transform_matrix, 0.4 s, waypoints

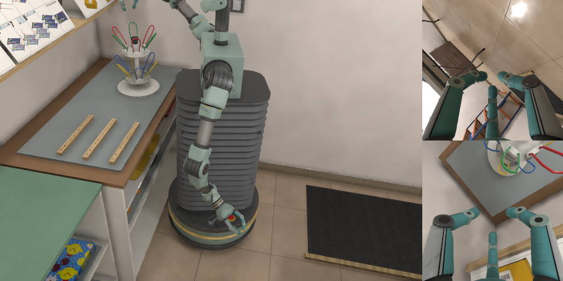R 497 -547 1172, 0 0 -100, 98 18 0, 56, tips 0 -36 147, 31 17 147, -31 18 146. L -88 396 394, -62 54 -57, 38 -43 -82, 24, tips 0 20 146, 17 -10 147, -17 -10 146. Base. Camera 198 1503 1781, -8 -80 -60, -100 7 5
right matrix: -0.183 0.983 0.000 0.497 0.983 0.183 0.000 -0.547 0.000 0.000 -1.000 1.172; gripper: 0.056; thumb: 0.000 -0.036 0.147; index: 0.031 0.017 0.147; middle: -0.031 0.018 0.146
left matrix: 0.685 0.376 -0.624 -0.088 0.726 -0.427 0.539 0.396 -0.064 -0.822 -0.566 0.394; gripper: 0.024; thumb: 0.000 0.020 0.146; index: 0.017 -0.010 0.147; middle: -0.017 -0.010 0.146
base: 0.000 0.000 0.000

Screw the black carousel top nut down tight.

done
